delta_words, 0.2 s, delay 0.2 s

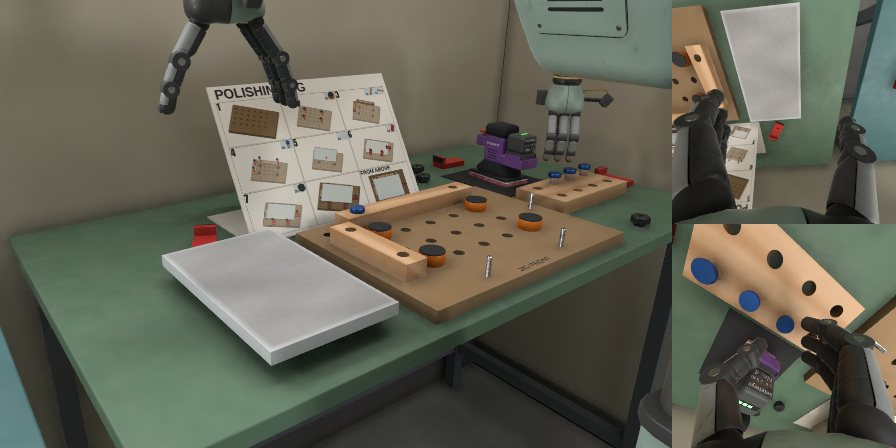R 493 300 1245, -1 100 0, -23 -1 -97, 39, tips 0 -29 145, 23 28 146, 0 28 146, -23 28 146. L -130 105 708, 0 100 -1, -89 0 -46, 126, tips 0 76 145, 23 -74 147, 0 -74 147, -23 -74 147. Base. Camera 405, 0 36 93, 100 0 0

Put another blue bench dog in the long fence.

R right 3 down 22 near 1 cw 1 open 1t500500500i500500500m500500500r500500500 L right 0 tipaway 0 B500500500
